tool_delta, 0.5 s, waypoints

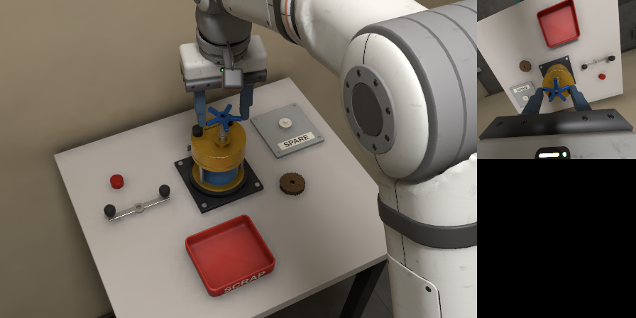R -5 594 579, 1 100 0, -97 1 -23, 54. Camera 763, 2 77 64, 100 -3 0

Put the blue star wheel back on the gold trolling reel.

R500500505500500500490
